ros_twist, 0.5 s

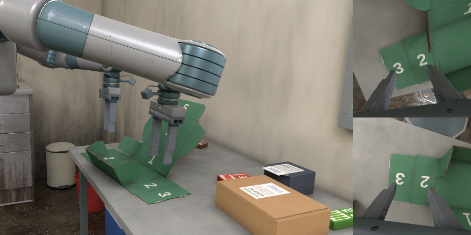R 507 -198 117, -7 7 -100, -1 100 7, 69. L 517 219 117, -7 -6 -100, -17 -98 8, 68. Base. Camera -39 -1078 434, 55 81 -19, 83 -56 4

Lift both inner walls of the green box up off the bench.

right_twist: {linear: {x: -0.023, y: -0.062, z: -0.123}, angular: {x: 0.02, y: -0.09, z: -0.15}}
right_gripper: {position: 0.069}
left_twist: {linear: {x: -0.022, y: 0.064, z: -0.123}, angular: {x: -0.02, y: -0.08, z: 0.09}}
left_gripper: {position: 0.068}
cmd_vel: {linear: {x: 0.000, y: 0.000}, angular: {z: 0.000}}
